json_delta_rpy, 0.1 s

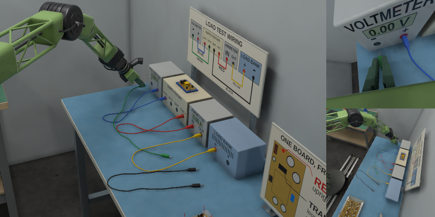R 1241 92 40, 56 -34 -75, -58 -81 -6, 10. Base. Camera -373 -924 1015, 75 42 -50, 50 -87 2

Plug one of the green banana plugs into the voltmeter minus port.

{"arm": {"position": {"x": 3.1, "y": -2.4, "z": 0.6}, "rotation": {"roll": 0.1, "pitch": -0.7, "yaw": 0.0}, "grip": 0.00}}
